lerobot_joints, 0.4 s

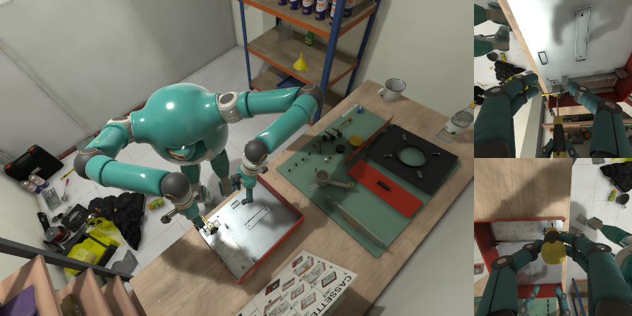R joints 144 33 -93 70 -58 94 32, 502 28 197, 0 -7 -100, -84 -54 4, 22, tips 0 -21 144, 12 17 145, -12 19 146. L joints 121 93 -79 123 -62 72 72, 428 192 142, 11 -35 -93, 96 27 1, 46, tips 0 32 145, 12 -31 147, -12 -31 146. Torso joints 409. Base. Camera 820 223 972, -56 -1 -83, 17 98 -13
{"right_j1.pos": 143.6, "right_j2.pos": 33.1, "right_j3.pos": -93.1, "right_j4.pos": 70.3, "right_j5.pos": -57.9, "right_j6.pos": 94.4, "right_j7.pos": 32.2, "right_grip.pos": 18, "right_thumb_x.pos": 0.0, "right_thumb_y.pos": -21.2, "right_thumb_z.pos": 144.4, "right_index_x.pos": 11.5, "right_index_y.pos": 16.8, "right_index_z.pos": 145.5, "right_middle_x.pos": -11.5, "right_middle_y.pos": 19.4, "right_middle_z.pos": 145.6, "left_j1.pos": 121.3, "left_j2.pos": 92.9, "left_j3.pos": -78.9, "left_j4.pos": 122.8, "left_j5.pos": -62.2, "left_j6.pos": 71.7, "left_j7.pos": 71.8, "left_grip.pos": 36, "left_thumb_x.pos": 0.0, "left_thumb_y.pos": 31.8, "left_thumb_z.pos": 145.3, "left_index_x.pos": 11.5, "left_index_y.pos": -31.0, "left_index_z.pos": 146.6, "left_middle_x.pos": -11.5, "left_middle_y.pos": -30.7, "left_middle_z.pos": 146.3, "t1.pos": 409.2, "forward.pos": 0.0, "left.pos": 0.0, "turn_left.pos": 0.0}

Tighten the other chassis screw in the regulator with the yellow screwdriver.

{"right_j1.pos": 146.8, "right_j2.pos": 32.8, "right_j3.pos": -101.3, "right_j4.pos": 68.7, "right_j5.pos": -49.1, "right_j6.pos": 91.1, "right_j7.pos": 81.0, "right_grip.pos": 6, "right_thumb_x.pos": 0.0, "right_thumb_y.pos": 15.4, "right_thumb_z.pos": 123.6, "right_index_x.pos": 11.5, "right_index_y.pos": -13.2, "right_index_z.pos": 129.5, "right_middle_x.pos": -11.5, "right_middle_y.pos": -9.6, "right_middle_z.pos": 131.7, "left_j1.pos": 120.9, "left_j2.pos": 92.8, "left_j3.pos": -79.1, "left_j4.pos": 122.8, "left_j5.pos": -62.4, "left_j6.pos": 71.4, "left_j7.pos": 71.7, "left_grip.pos": 36, "left_thumb_x.pos": 0.0, "left_thumb_y.pos": 31.6, "left_thumb_z.pos": 145.2, "left_index_x.pos": 11.5, "left_index_y.pos": -31.1, "left_index_z.pos": 146.6, "left_middle_x.pos": -11.5, "left_middle_y.pos": -30.4, "left_middle_z.pos": 146.2, "t1.pos": 411.0, "forward.pos": 0.1, "left.pos": 0.1, "turn_left.pos": 0.0}
